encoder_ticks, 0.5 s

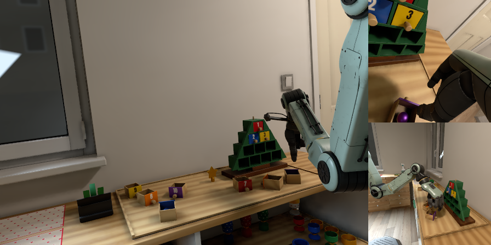R joints 84 16 110 -15 -91 19, 104 -567 108, -1 0 -100, -32 -95 0, 25, tips 19 26 149, 20 87 150, 8 52 90, -13 49 80. Torso joints 618. Base. Camera 372 508 391, 16 -98 -10, -98 -15 -10
3003,2228,3294,1878,1011,2268,25,19,26,149,20,87,150,8,52,90,-13,49,80,618,0,0,2048

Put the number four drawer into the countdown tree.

3071,2216,3318,2092,1043,1904,45,19,12,149,20,100,150,7,52,90,-13,49,80,618,0,0,2048
